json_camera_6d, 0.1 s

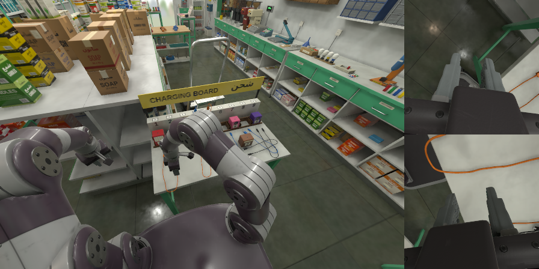R -140 189 732, 0 67 74, -21 -72 66, 40. L -457 119 621, -25 49 84, 64 -57 52, 31. Base. Camera 775, 0 -67 -74
{"right": {"position": [-0.140, 0.189, 0.732], "rotation": [-0.977, 0.155, -0.147, -0.213, -0.723, 0.657], "gripper": 0.040}, "left": {"position": [-0.457, 0.119, 0.621], "rotation": [-0.729, -0.663, 0.169, 0.637, -0.568, 0.520], "gripper": 0.031}, "base": [0.000, 0.000, 0.000]}

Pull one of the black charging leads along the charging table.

{"right": {"position": [-0.117, 0.129, 0.768], "rotation": [-0.991, 0.099, -0.093, -0.136, -0.738, 0.661], "gripper": 0.040}, "left": {"position": [-0.457, 0.119, 0.621], "rotation": [-0.730, -0.663, 0.169, 0.637, -0.568, 0.521], "gripper": 0.031}, "base": [0.000, 0.000, 0.000]}
